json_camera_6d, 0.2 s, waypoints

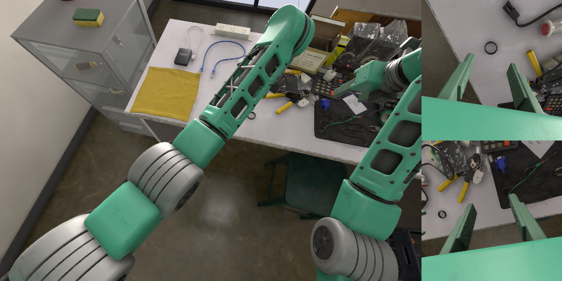R 396 -129 478, 8 3 100, 97 23 -8, 58. L 159 -135 573, 0 36 93, 67 -69 27, 58. Base. Camera 581, 0 -36 -93
{"right": {"position": [0.396, -0.129, 0.478], "rotation": [0.230, -0.973, 0.010, 0.970, 0.228, -0.084], "gripper": 0.058}, "left": {"position": [0.159, -0.135, 0.573], "rotation": [-0.741, -0.626, 0.241, 0.671, -0.690, 0.271], "gripper": 0.058}, "base": [0.000, 0.000, 0.000]}

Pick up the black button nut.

{"right": {"position": [0.396, -0.123, 0.493], "rotation": [0.230, -0.973, 0.010, 0.970, 0.228, -0.084], "gripper": 0.058}, "left": {"position": [0.159, -0.129, 0.588], "rotation": [-0.741, -0.626, 0.241, 0.671, -0.690, 0.271], "gripper": 0.058}, "base": [0.000, 0.000, 0.000]}
